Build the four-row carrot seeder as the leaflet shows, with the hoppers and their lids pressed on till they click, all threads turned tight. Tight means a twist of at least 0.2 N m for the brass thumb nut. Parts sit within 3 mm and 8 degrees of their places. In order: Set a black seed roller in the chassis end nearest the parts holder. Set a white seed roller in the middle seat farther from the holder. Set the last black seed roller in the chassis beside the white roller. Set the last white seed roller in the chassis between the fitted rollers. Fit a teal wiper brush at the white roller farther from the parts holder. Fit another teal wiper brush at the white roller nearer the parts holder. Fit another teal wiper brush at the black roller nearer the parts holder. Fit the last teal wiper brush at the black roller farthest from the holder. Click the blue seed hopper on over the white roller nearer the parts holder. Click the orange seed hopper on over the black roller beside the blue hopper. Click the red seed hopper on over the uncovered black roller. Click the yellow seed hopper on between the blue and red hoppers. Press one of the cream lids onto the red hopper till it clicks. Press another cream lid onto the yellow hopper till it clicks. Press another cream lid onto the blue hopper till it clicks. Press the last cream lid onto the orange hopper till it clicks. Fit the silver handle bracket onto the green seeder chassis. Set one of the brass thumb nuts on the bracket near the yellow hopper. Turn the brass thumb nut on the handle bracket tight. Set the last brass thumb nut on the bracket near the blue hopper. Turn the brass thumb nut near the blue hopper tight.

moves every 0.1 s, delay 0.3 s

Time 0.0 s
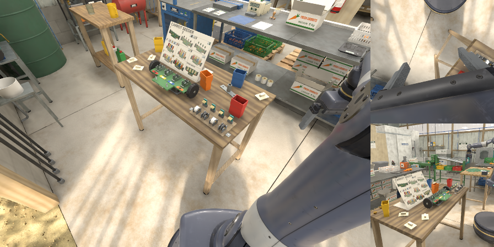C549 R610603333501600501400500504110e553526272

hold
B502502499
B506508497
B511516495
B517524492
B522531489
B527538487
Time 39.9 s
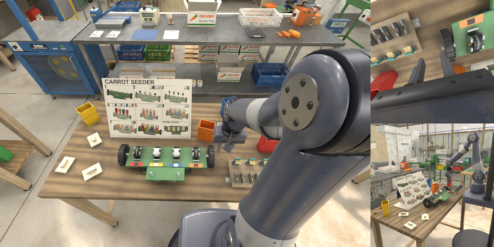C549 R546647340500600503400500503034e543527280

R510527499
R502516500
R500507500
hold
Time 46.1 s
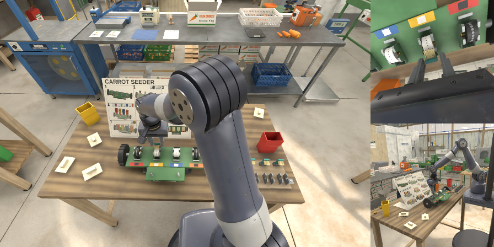C549 R470653351500600500400500502034e510540299

R528478496
R542491494
R551500493501501500500
R553503493
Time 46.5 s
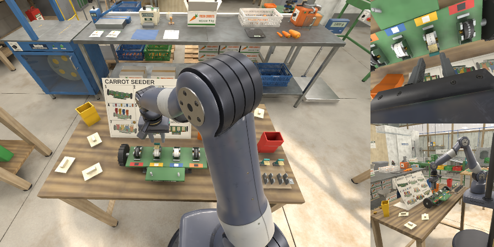C549 R475643351500600500400500502034e516535293

R552504493
R551504493
R551504493
R551504493
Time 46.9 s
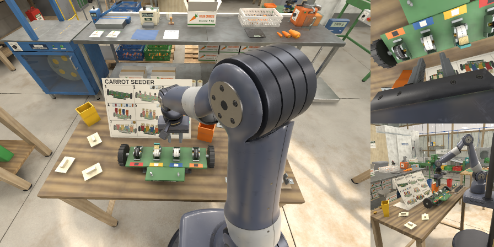C549 R496643348500600501400500503034e527530288

R551504493501500499500
R552504493
R551504494
R552505494501500500500
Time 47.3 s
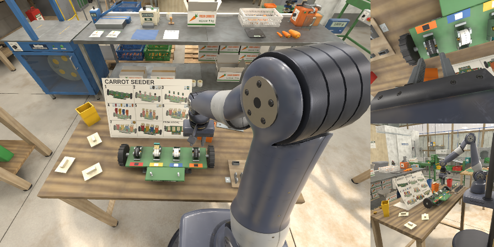C549 R519645345500600501400500503034e535528284

R551505494
R550504494
R551504494
R552504494
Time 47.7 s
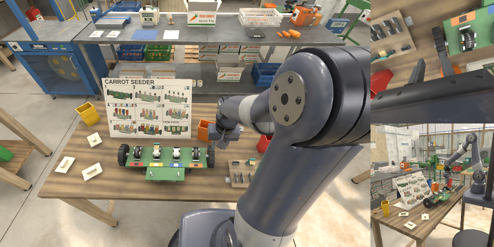C549 R542647342499600503400499503034e542528282

R548509494
R541519495501500499500
R529524497
R515523499
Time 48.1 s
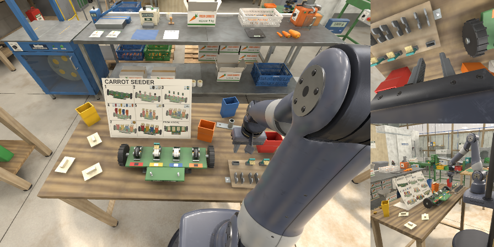C549 R564650340500600503400499503034e549529284

R505517500
hold
R500501500
hold
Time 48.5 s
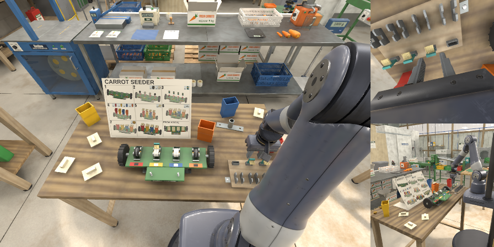C549 R575659338500600504400500503034e555532291

hold
R500505500
R500510500
R500511500
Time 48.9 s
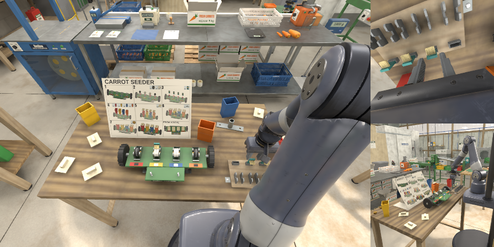C549 R575660338501600504400500503034e555532292

R500510500
R500506499
hold
hold
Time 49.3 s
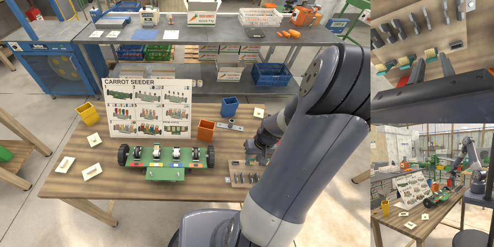C549 R575665339501600504400500503034e557534296

R501500500500499501465
hold
R500500500500500500500
hold
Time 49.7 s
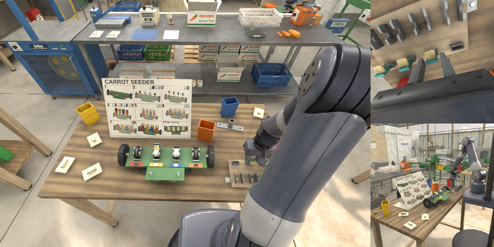C549 R575666338500600504400500502029e557534296

hold
hold
R500490499
R500478499
R499464500
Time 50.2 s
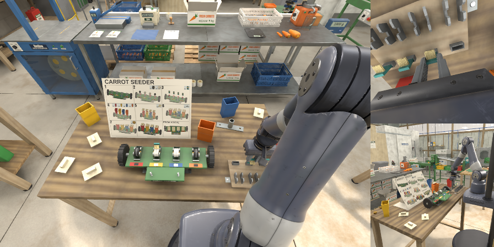C549 R575666339500600504400500502022e557534296

R497455500
R487454501
R475460503
R463475505499500500500
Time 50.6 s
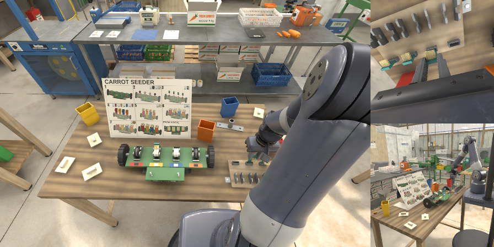C549 R575654339500600504400500502022e552529285

R455487507
R451495508
R449498507
R450499507499500501500
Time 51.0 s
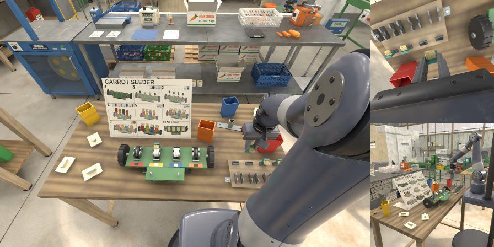C549 R562639341501600503400501502022e544526275

R449499508
R449500508
R449500507499500500500
R450500507
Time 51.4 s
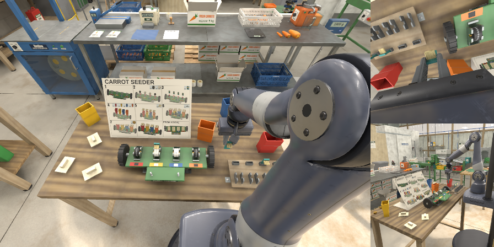C549 R539638344501600502400501502022e539526277

R449499508
R449499508
R451501508499500501500
R455509507
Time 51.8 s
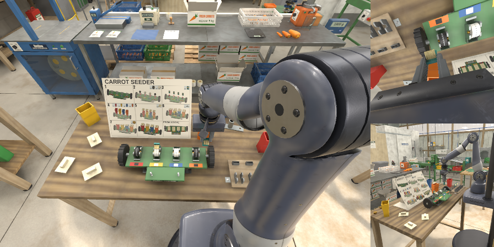C549 R516638347501600501400501502022e533528282

R464518505
R478522503
R492520501
R499512500
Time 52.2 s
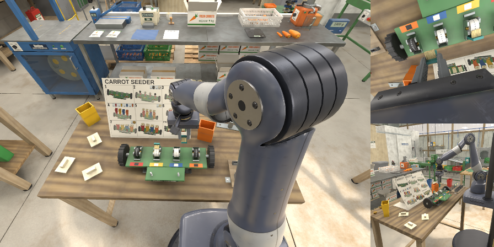C549 R495640350501600500400501502022e524532290

hold
hold
hold
R502504499
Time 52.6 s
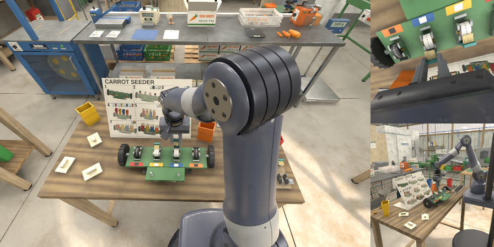C549 R491647351500600500400500502022e522534294

R502509499
R501511499
R501510499
R501508499
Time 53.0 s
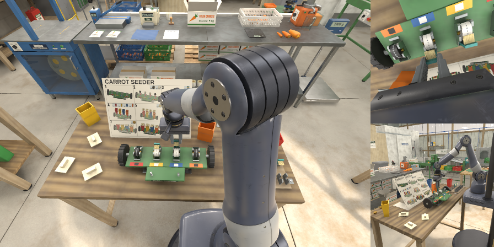C549 R492649351500600500400500502022e521534295

R501507500
hold
hold
R501501499500500500512
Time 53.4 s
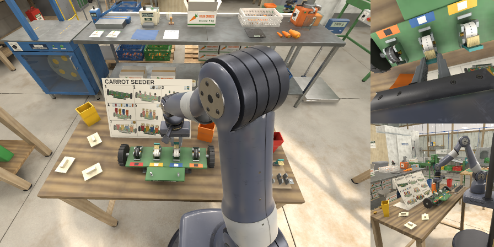C549 R492653351500600500400500502022e520536297

hold
hold
hold
R501498500
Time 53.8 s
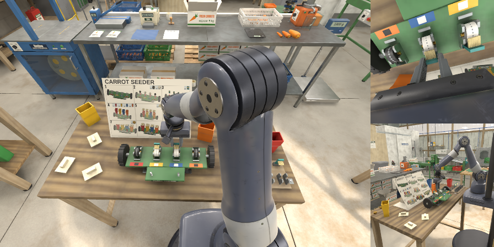C549 R492654351500600500400500502034e520536297

R501490500
R502481499
R509475498
R519473497
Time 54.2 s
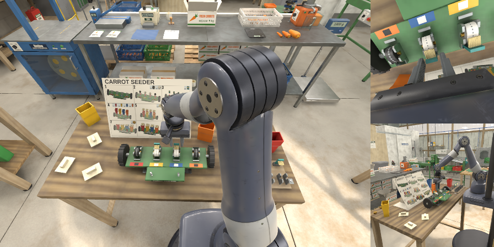C549 R492652351500600500400500502034e521535296

R533483496
R545497495
R550504494501500500500
R551505493
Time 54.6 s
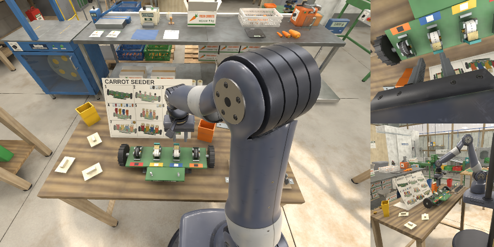C549 R500642350500600500400500502034e527531289

R551505493
R549506494
R550506494
R550505494
